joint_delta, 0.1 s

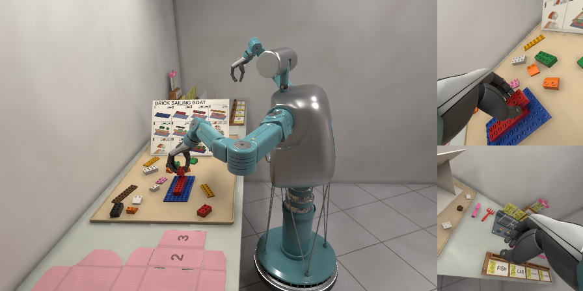R joints 131 70 -66 114 91 -110 49, 426 -349 324, -1 0 -100, 99 -14 -1, 16, tips 15 31 124, 21 63 125, 4 62 125. L joints 87 82 -71 128 59 -75 62, 482 366 71, 0 0 -100, -97 -23 0, 27, tips 15 -26 125, 21 -67 125, 4 -67 126. Torso joints 217. Base. Camera -44 1271 617, 33 -86 -40, -94 -34 -5

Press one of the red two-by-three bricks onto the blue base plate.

R500500500500500500500501t500500500i500501500m500501500 L497511501509497497513485t501486497i500509498m500506498 B500500500
